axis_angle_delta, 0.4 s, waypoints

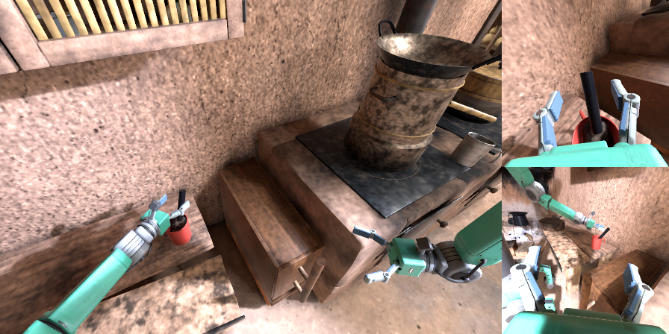R 311 -353 269, 39 92 -7, 91 -40 -12, 116. L 671 111 173, 81 -53 -23, -55 -84 0, 78. Base. Camera 122 -24 829, 69 -18 -70, -25 -97 0

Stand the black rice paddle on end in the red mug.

right position: 0.0 0.0 0.0; rotation: -0.56 -0.82 -0.12 0.1
left position: -5.9 3.8 2.2; rotation: 0.92 -0.33 -0.21 0.3; gripper: 10.3
base: 0.0 0.0 0.0
